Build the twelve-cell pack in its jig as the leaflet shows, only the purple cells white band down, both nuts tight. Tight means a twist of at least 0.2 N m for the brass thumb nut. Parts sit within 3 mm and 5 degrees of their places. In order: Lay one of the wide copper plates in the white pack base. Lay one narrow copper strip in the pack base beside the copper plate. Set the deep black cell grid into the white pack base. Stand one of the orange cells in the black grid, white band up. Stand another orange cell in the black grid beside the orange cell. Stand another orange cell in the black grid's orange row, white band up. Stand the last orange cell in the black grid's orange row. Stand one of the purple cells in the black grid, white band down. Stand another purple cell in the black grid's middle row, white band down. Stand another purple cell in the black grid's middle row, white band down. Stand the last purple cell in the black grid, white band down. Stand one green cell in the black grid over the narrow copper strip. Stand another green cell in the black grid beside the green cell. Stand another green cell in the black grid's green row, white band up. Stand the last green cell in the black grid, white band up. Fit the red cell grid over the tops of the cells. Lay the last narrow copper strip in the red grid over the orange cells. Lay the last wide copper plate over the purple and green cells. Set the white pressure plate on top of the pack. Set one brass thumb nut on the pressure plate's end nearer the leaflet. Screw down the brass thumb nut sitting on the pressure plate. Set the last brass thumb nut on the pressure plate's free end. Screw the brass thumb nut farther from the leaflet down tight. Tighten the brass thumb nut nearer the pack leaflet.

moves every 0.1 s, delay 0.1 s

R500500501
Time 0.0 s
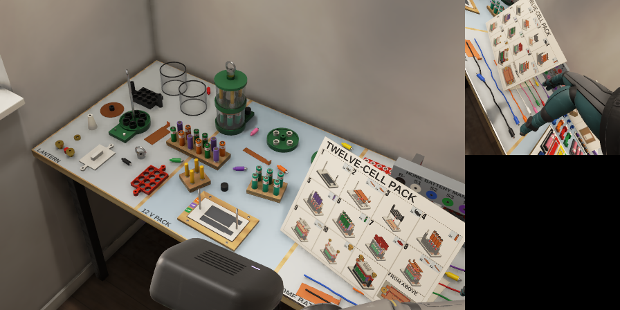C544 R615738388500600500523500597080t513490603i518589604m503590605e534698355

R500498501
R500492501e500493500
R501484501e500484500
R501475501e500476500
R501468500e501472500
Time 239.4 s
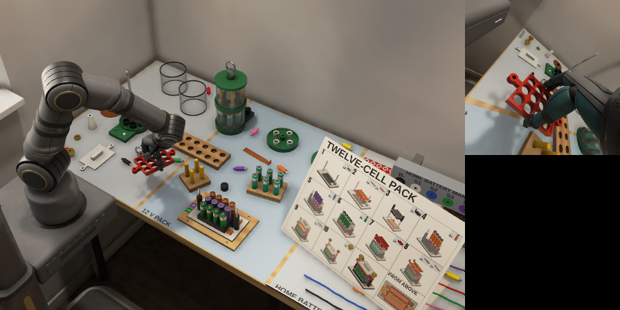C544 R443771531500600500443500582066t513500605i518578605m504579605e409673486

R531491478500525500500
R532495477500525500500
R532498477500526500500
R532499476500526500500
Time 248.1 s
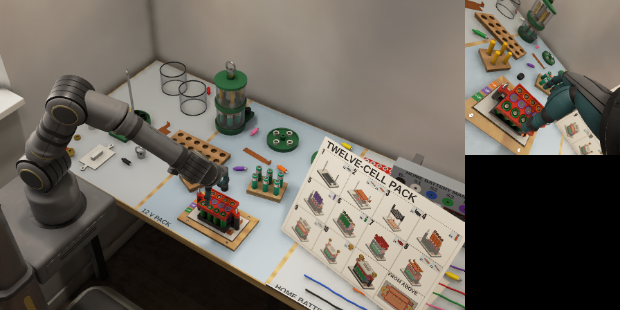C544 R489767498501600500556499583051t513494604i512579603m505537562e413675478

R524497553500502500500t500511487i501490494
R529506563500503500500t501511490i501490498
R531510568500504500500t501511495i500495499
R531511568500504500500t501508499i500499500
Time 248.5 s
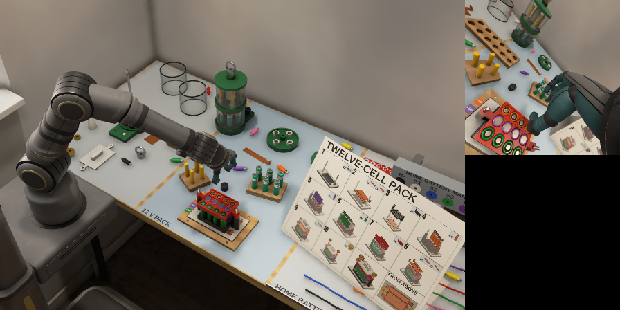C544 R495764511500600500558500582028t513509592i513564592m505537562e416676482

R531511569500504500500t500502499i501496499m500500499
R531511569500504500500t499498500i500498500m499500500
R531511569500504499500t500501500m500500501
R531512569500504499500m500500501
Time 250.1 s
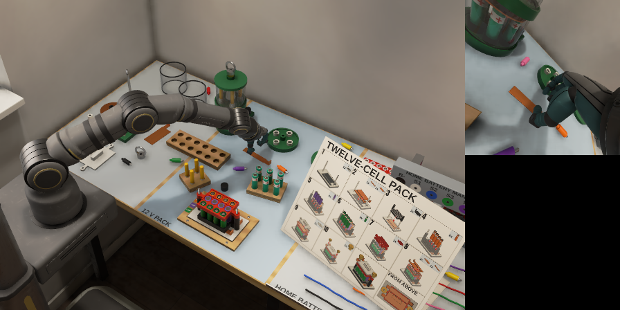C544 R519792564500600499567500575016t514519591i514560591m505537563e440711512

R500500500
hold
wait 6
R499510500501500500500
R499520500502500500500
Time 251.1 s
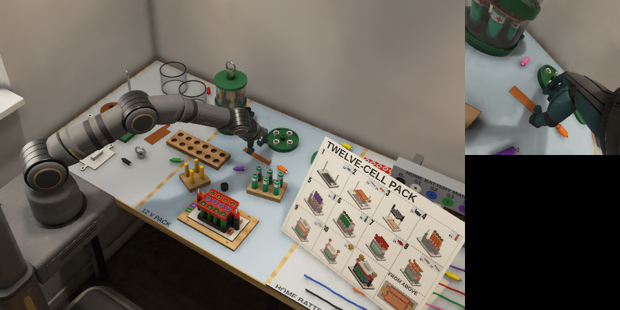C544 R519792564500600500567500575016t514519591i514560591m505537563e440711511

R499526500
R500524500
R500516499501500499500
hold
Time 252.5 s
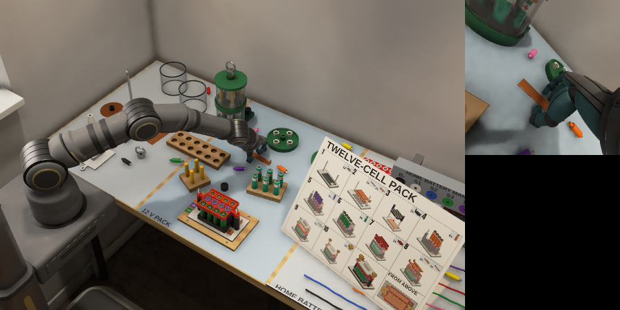C544 R519801563501600502567498575016t514519590i514560591m505537563e442716510

Rt501505500i501496500
hold
Ri500496501
Ri500496501
Ri500496501
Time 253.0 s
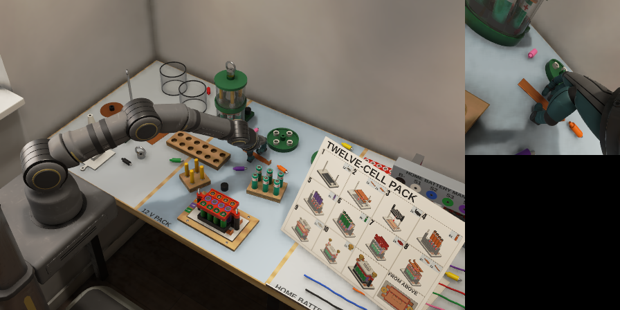C544 R519801563501600502567498575010t514523590i515556591m505537563e442716510

Rt500502500i500495500
Rt500503500i501495500
Ri501495500
Rt500499500i500499500
Rt500502498i500497498m500500498
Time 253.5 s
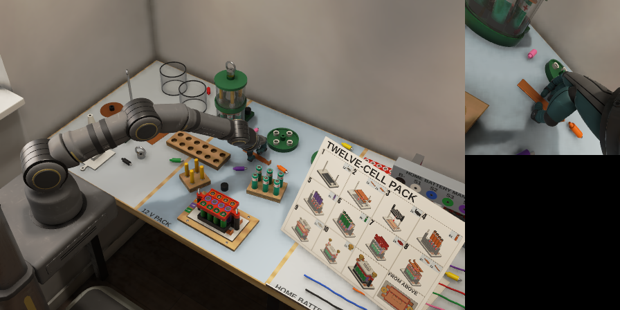C544 R519800564501600502567498575006t515525591i515552592m505537562e442716510

Rm500500497
Rt500504499i500496499
Rm500500497
Ri501495499m500500497
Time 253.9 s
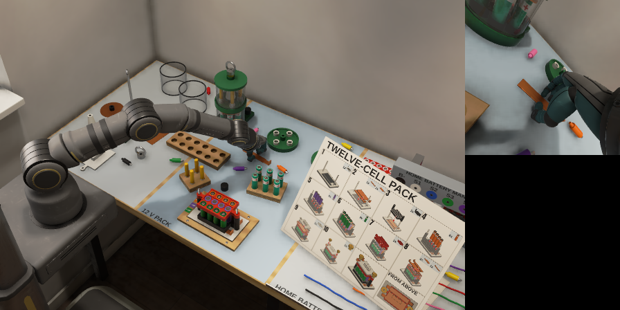C544 R519801564501600502567498575006t515525590i515552591m505537560e442716510

Ri501495498
Rm500500497
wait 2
R500484500
R499466500500501500500
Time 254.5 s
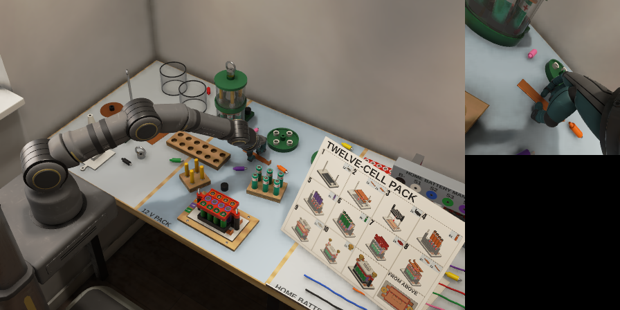C544 R519801564501600502567498575006t515525590i515552591m505537555e442716510

R499452499500507500500
R498450497500514500500t501506498i501494498m500501499
R497459495499521501500t501507497m500501498
R497468494499525501500
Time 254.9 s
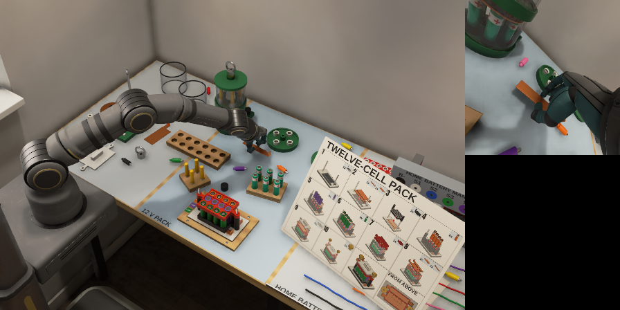C544 R519788563501600502572498569007t515525591i515551592m505537555e437705512

R497475493500526500500
R496478491500527500500
R496480489500526499500
R494483487499526500500
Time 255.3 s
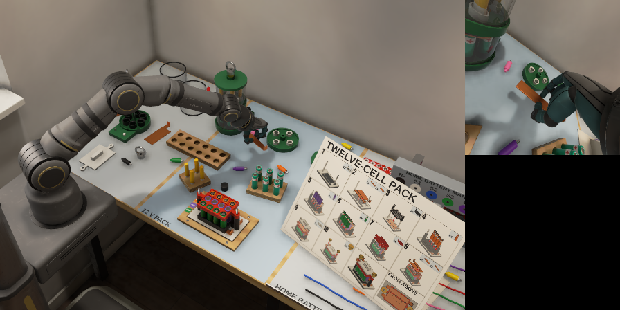C544 R518780561501600501587499549007t515525591i515551592m505538553e431700518

R494485486499526500500
R493487484500527500500
R493488483500527500500
R492490482500527500500
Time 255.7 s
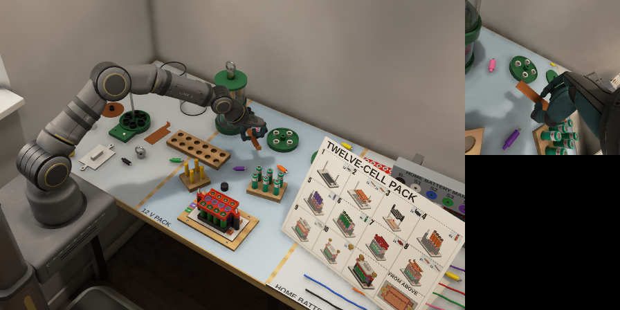C544 R516776557501600500597499523007t515525591i515551592m505538553e422697526

R492491482499527500500
R491493482499526500500
R491495481499526500500
R491497481500526500500
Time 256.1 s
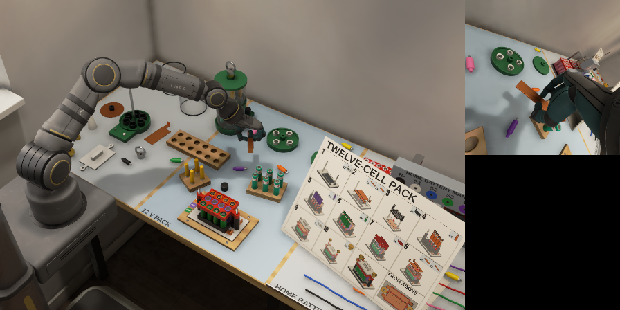C544 R513773551501600500600499494007t515525591i515551592m505538553e415698532

R491498481500527500500
R491499481500527500500
R491499480499527500500
R491500480499526500500
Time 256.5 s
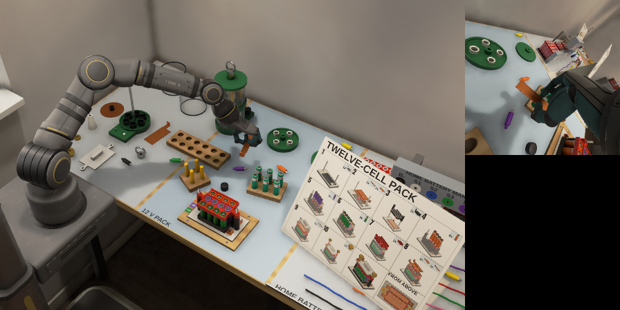C544 R510772544501600500593499462007t515525591i515551592m505538553e410703538

R492499480499526500500
R491499481500526500500
R491500480500526500500
R491500481500526500500
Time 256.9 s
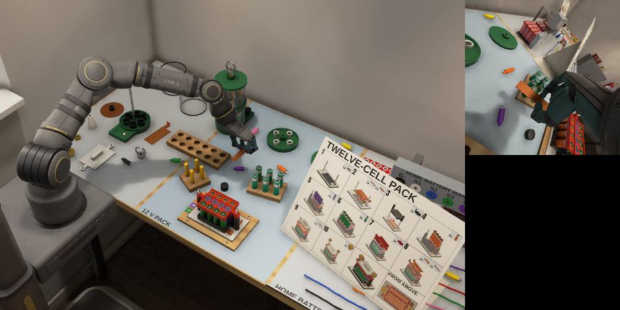C544 R508772539501600499580499441007t515525591i515551592m505538553e410706540

R491500480500526500500
R492499480500527500500
R491499480500527501500
R491499481500526501500e509513501
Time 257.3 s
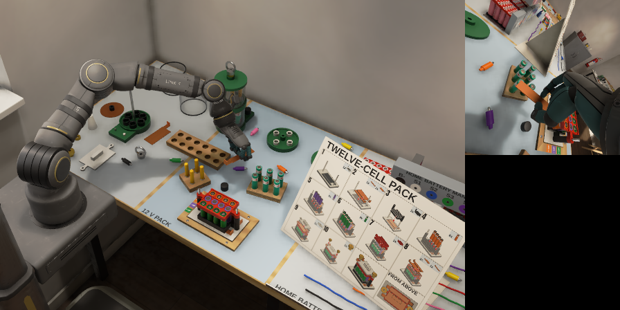C544 R504772532501600500557499418007t515525591i515551592m505538553e411710542

R491500480499526501500e509512500
R491500481499526500500e510511499
R491500480500526500500e511508497
R491500480500526500500
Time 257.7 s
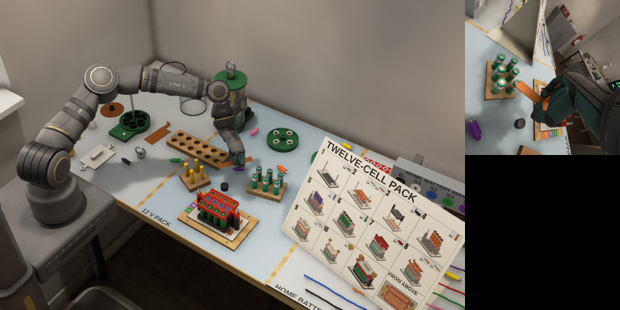C544 R502772527500600499535499406007t515525591i515551592m505538553e413712542

R491499480500526500500
R491499481500526500500
R491500480500527500500
R491500480500526500500
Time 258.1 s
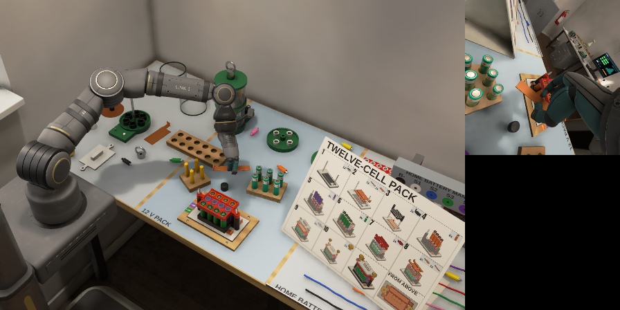C544 R499772521500600499507499400007t515525591i515551592m505538553e417714540

R491500480500527500500
R491499480500526501500
R491499480500526500500
R490500479500526500500
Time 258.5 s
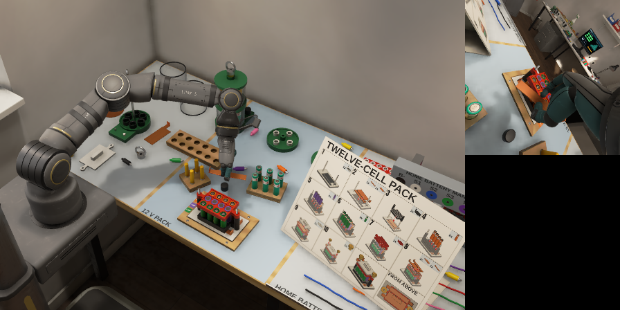C544 R496772514500600499478499402007t515525591i515551592m505538553e421716537

R488501475500526500500
R487504471500524500500
R489513475500517501500
R492522483
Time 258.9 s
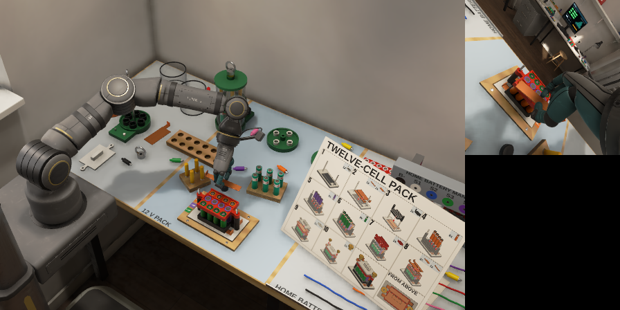C544 R492773506500600499450500414007t515525591i515551592m505538553e426716534

R496521493
R498514497500501500500
R500505499
hold
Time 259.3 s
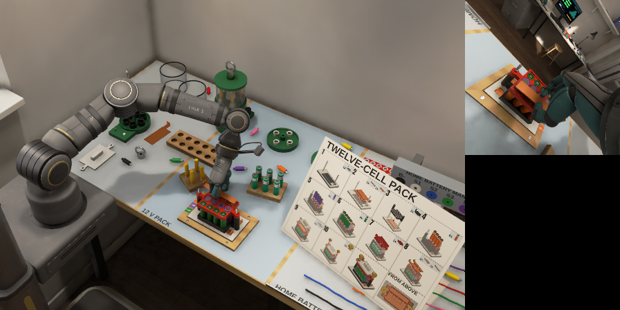C544 R491778503499600500445499416007t515525591i515551592m505538553e426718534

hold
hold
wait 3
R498502500501504500500
R497504500502506500500
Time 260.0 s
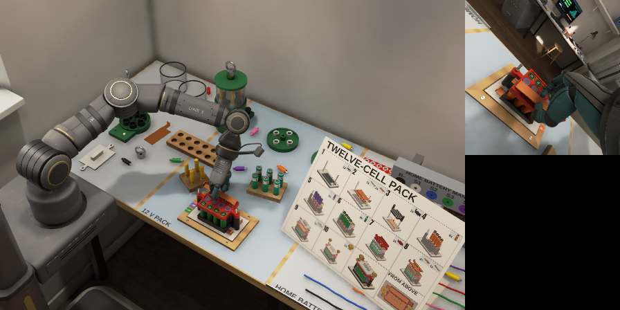C544 R491779503499600500445499416007t515525591i515551592m505538553e426718534

R497506500502506500500
R498506500
R500505500
R501503501
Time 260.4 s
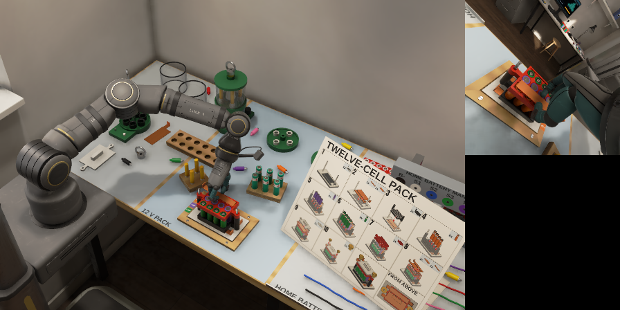C544 R490781503500600501440501420007t515525591i515551592m505538553e427718533

hold
R501501500
R502500499
R502500498
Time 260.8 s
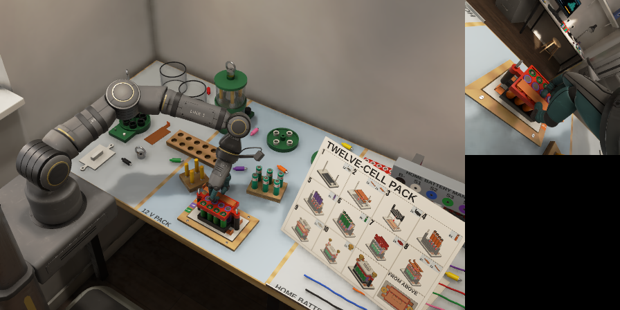C544 R490781503500600501440501420007t515525591i515551592m505538553e427718533

hold
hold
hold
Ri501494497m500500499
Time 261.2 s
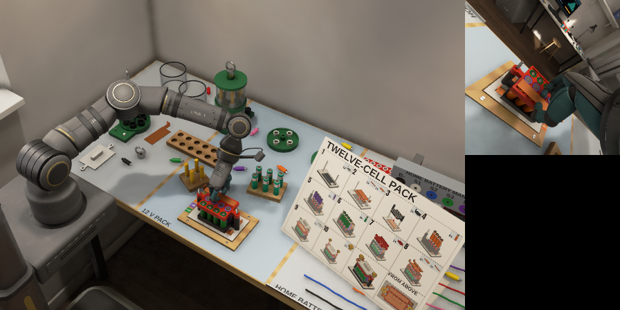C544 R491781503500600501440501420007t515525591i515551592m505538553e428719533

Rt500503499i500497499
Rt500499500i500501500m500500501
Rm500500501
Rt500498500i500502500
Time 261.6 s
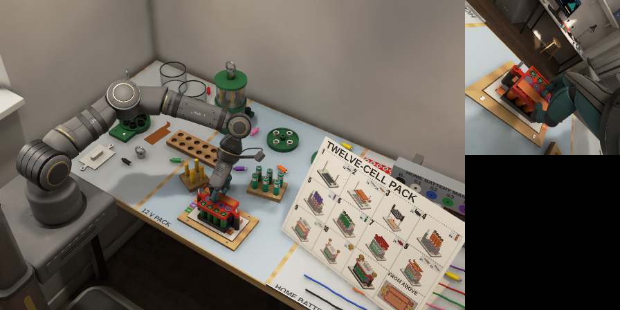C544 R491781503500600501440501420007t515524591i515551592m505538553e428719533

R500500500t500498500i500504500
Rt500499500
Ri500502500
Ri500501500m500499502
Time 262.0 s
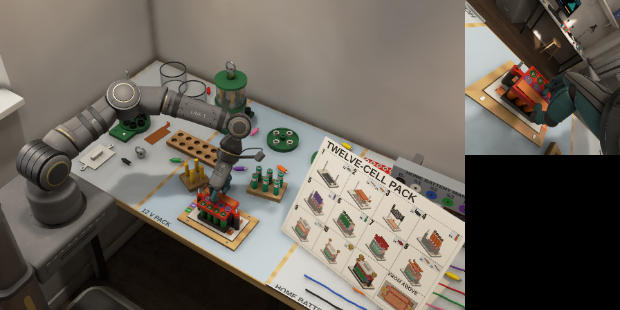C544 R491781503500600502440501420011t515523591i515555592m505538554e428719533

Rt500501500m500499505
Rm500499506
Rm500500505
Rm500500504
hold
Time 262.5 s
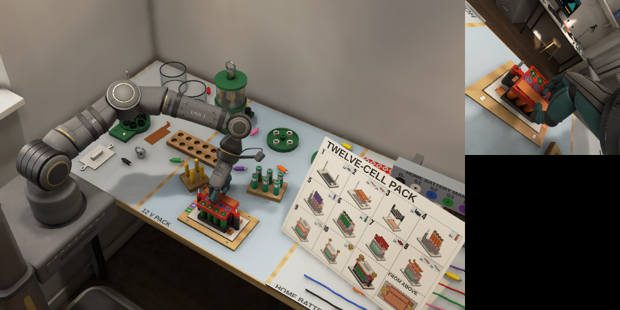C544 R491781503500600502440501420010t515523591i515555592m505536559e428719533

hold
R500500499m500500501
hold
R499500499
hold
R501499502
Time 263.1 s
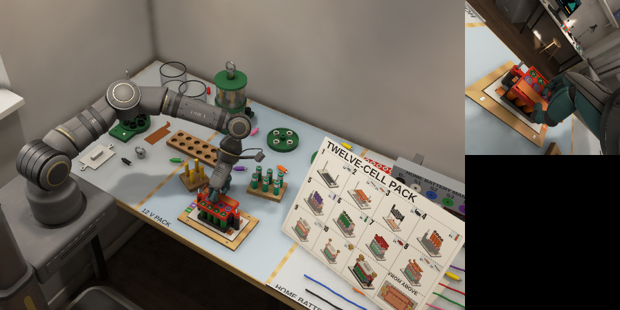C544 R491781502500600502440501420009t515524591i515555592m505536562e428719533

R503499504
hold
hold
R500500500
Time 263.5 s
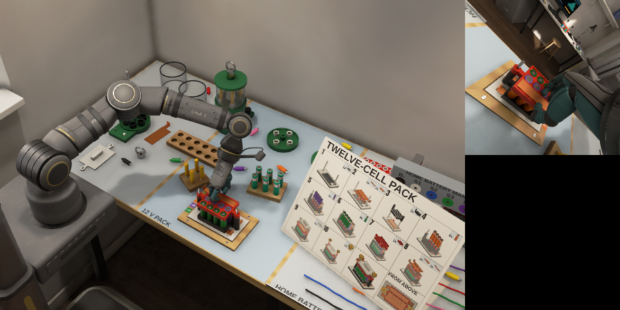C544 R491781503499600501440501420010t515524591i515556592m505536562e428719533

R499499498i499499500
R498494497i499499499e498499502
R498488497e498497502
R497478496
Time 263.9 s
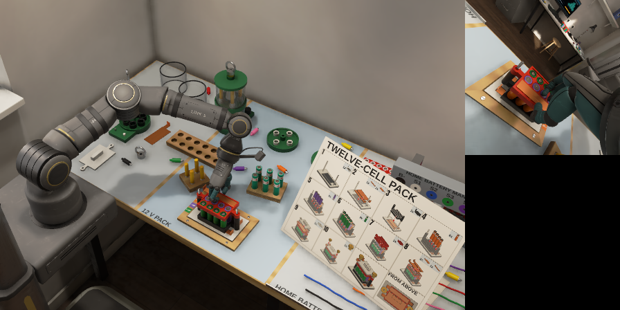C544 R491780502500600501440501420009t515524591i514555591m505536562e428718533

R495471494
R491470489
R489473485
R490482487
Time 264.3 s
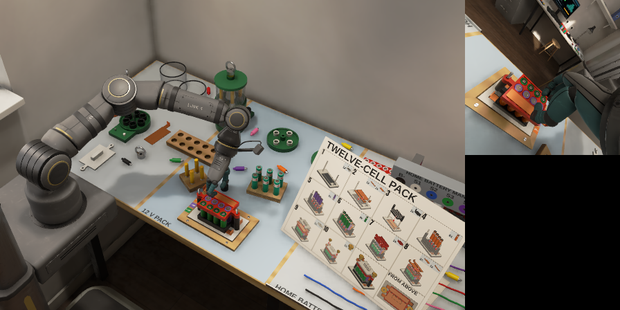C544 R489772500500600502440501420009t515524591i515555591m505536562e426715533

hold
hold
R500499499
hold
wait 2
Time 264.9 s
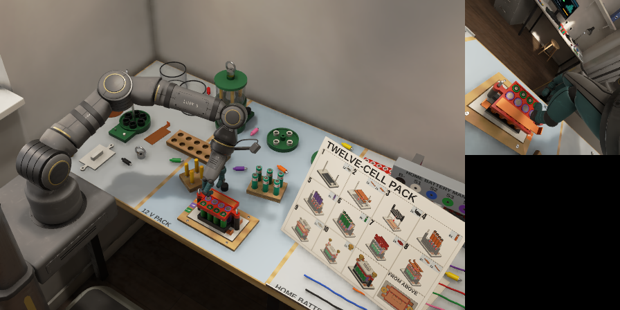C544 R487769498500600502440501420009t515524591i515555591m505536562e424712534

R499485503t499495500i499505500
R497474508500499500500
R492474520500492500500
R488486530500485501500
R486496533500479501500
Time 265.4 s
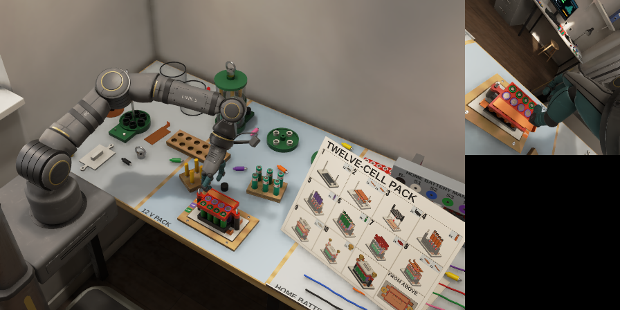C544 R486763501500600502443501418016t514519591i514560591m505536562e420708535

R488501530500476501500
R490502525501475501500e469494515
R491502522501474501500
R492502520500474501500
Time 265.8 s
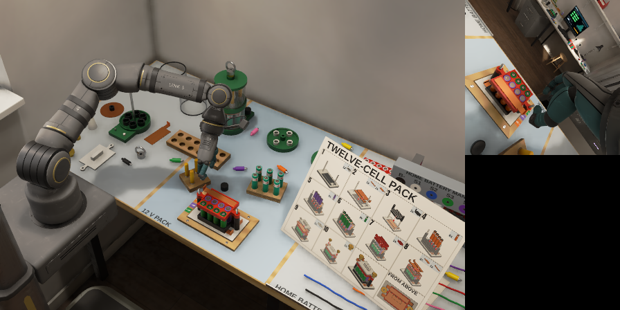C544 R482763510498600502466501406017t514519591i514560591m505536562e410706540

R492502519500474501500
R492502519500474502500
R492502519500474502500
R493502519500474501500
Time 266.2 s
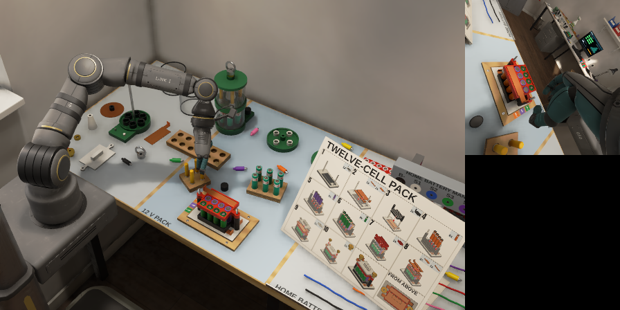C544 R480763516497600501490501400017t514519591i514560591m505536562e403704542

R493502519500474501500
R493502519500474501500
R493502519500474501500
R493502519500474501500
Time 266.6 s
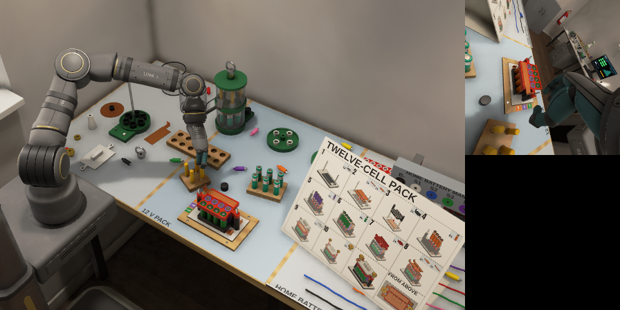C544 R477764523495600500522501403017t514519591i514560591m505536562e393700543

R492501519499474501500
R492502519499474501500
R493502519499474501500
R493502519500474501500
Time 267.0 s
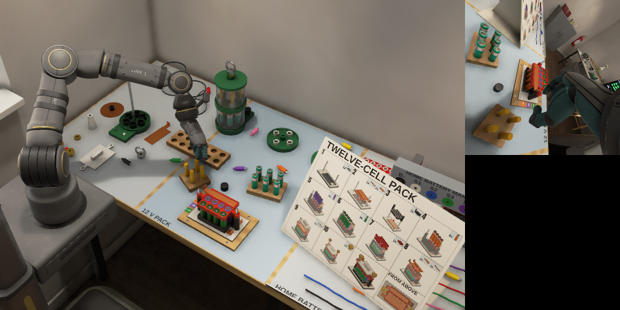C544 R475765528494600498546501411017t514519591i514560591m505536562e388697542

R493502519500474501500
R492501518500474501500
R492502518499474501500
R492502519499474500500
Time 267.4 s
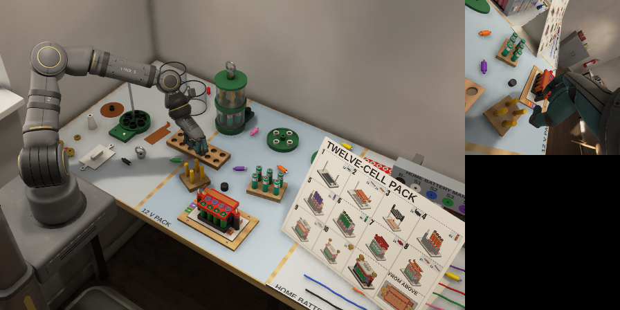C544 R472765534494600496569501428017t514519591i514560591m505536562e382693539

R493502519499474500500
R493502519499474500500
R493502519499474501500
R493502519499474501500
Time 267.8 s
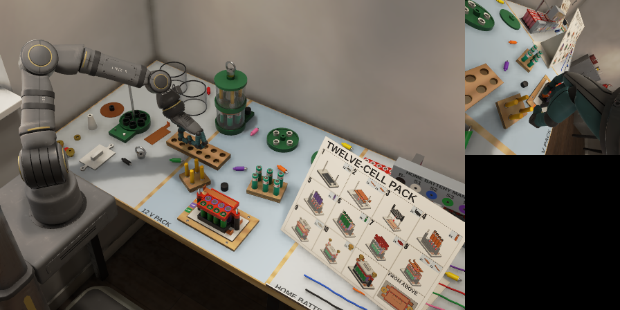C544 R469766540496600493588500453017t514519591i514560591m505536562e377688535

R492502519499474501500
R492502519500474500500
R492502519500474500500
R492502519499475500500
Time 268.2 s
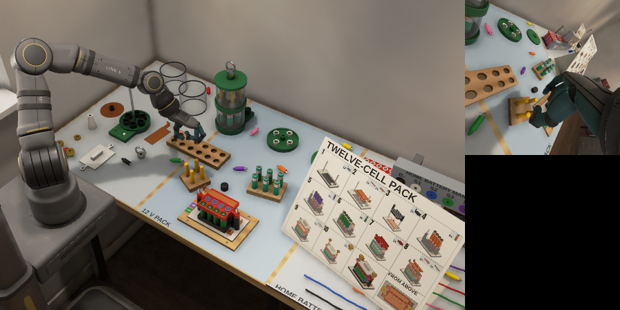C544 R467767546497600491598501480017t514519591i514560591m505536562e376684530

R493502519499474500500
R493502519499474500500
R493501518499474500500
R492501518499474500500
